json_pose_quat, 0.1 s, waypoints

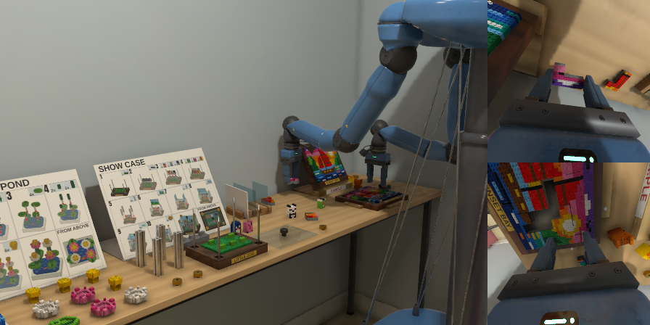R 367 -160 62, 0 0 -100, 100 2 0, 53. L 605 115 82, 0 -1 -100, -16 99 -1, 59. Base. Camera -801 1725 603, 71 -67 -21, -69 -72 0
{"right": {"position": [0.367, -0.160, 0.062], "rotation": [0.000, 0.701, 0.713, 0.000], "gripper": 0.053}, "left": {"position": [0.605, 0.115, 0.082], "rotation": [0.002, -0.082, 0.997, -0.004], "gripper": 0.059}, "base": [0.000, 0.000, 0.000]}

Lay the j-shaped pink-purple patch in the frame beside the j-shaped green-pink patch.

{"right": {"position": [0.386, -0.227, 0.074], "rotation": [-0.003, 0.706, 0.708, 0.000]}, "left": {"position": [0.518, 0.075, 0.103], "rotation": [-0.001, -0.077, 0.997, -0.003], "gripper": 0.049}}
